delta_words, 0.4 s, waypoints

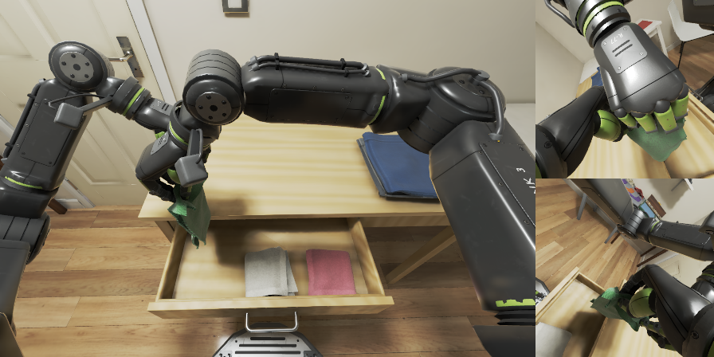R -160 323 241, 2 100 7, -100 3 -4, 2, tips 14 40 124, 19 58 125, 4 56 126, -13 51 121, -28 53 109. L -146 321 317, 12 99 -7, -99 12 -4, 0, tips 15 -34 124, 22 -50 126, 3 -48 126, -12 -46 122, -27 -49 110. Base. Head 0 49. Camera 1346, 0 75 66, 100 0 0

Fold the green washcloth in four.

R left 14 up 19 away 45 tipleft 1 close 2t506533481i501484492m501487494r500500500l500501499 L left 15 up 19 away 45 tipleft 2t505463482i496522489m502511494r500499500l500500500 B500500500 E500500
